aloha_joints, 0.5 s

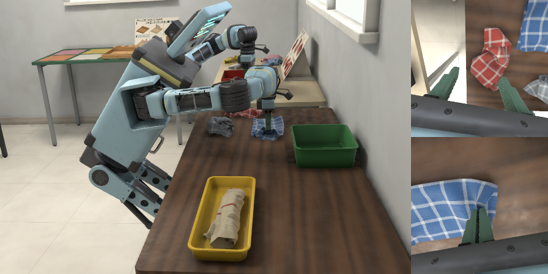R joints 134 22 -94 96 98 -88 74, 517 -62 46, 0 0 -100, -1 -100 0, 2. L joints 149 60 -90 117 111 -103 48, 436 284 161, 1 0 -100, -19 -98 0, 70. Torso joints 276. Base. Camera 475 -1737 645, -12 93 -35, 99 11 -6
[2.609, 1.049, -1.570, 2.049, 1.929, -1.794, 0.844, 0.64, 2.337, 0.384, -1.639, 1.676, 1.712, -1.544, 1.294, 0.02, 0.276, 0.000, 0.000, 0.000]

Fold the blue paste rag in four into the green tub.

[2.608, 1.049, -1.570, 2.049, 1.929, -1.794, 0.844, 0.64, 2.337, 0.380, -1.635, 1.672, 1.713, -1.547, 1.293, 0.03, 0.276, 0.000, 0.000, 0.000]
